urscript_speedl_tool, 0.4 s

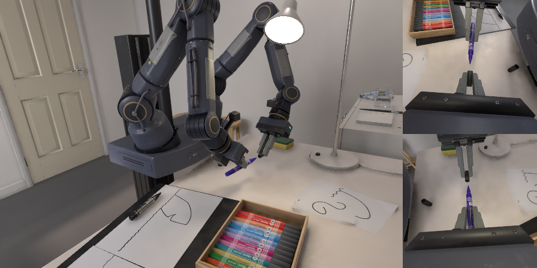R 101 357 706, 50 73 46, 68 0 -73, 13. L 189 360 790, -49 74 -46, -68 0 73, 12. Camera 1179, -2 34 94, 100 7 0

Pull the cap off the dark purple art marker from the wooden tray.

speedl(in_tool([-0.032, 0.042, -0.046, -0.36, 0.00, 0.39]), a=5) # right
rq_move(255) # right
speedl(in_tool([-0.079, 0.000, 0.042, 0.00, 0.00, 0.00]), a=5) # left
rq_move(254) # left
